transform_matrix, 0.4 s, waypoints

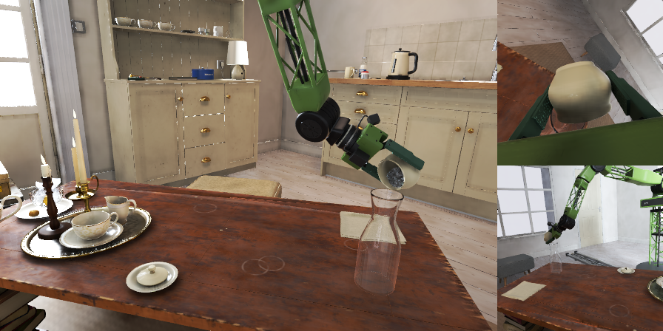R 1068 -359 721, 40 -78 -49, -37 -62 69, 88. Base. Camera 298 -599 944, 68 67 -28, 70 -71 2
matrix: 0.840 -0.368 0.397 1.068 0.096 -0.621 -0.778 -0.359 0.533 0.692 -0.487 0.721; gripper: 0.088
base: 0.000 0.000 0.000

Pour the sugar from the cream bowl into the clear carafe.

matrix: 0.786 -0.434 0.441 1.065 0.110 -0.603 -0.790 -0.359 0.608 0.669 -0.426 0.724; gripper: 0.078
